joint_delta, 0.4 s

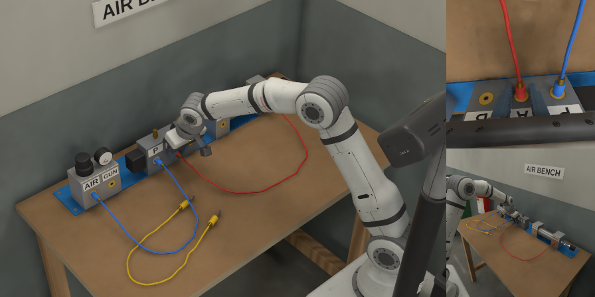R joints -18 29 91 -11 36 25, 692 179 57, 41 1 -91, -2 100 0, 26. Torso joints 336. Base. Camera -517 1037 1314, 58 -50 -64, -64 -77 1

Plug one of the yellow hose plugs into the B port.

R488453523490526535500 B500500500
